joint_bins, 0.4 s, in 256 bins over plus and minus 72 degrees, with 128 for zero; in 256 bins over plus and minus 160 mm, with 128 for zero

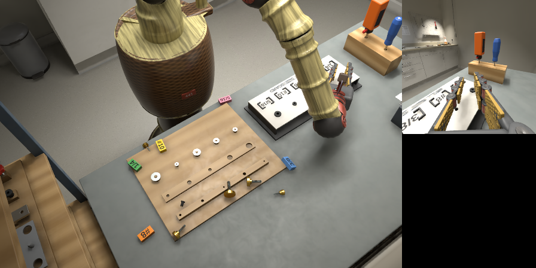R joints -21 59 15 73 68 92 29, 491 450 95, -64 75 -18, 76 66 2, 26. Torso joints 256. Base. Camera 1026 -256 891, -55 19 -81, 45 89 -9

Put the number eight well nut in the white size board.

137 119 129 132 106 124 120 51 128 128 128 128
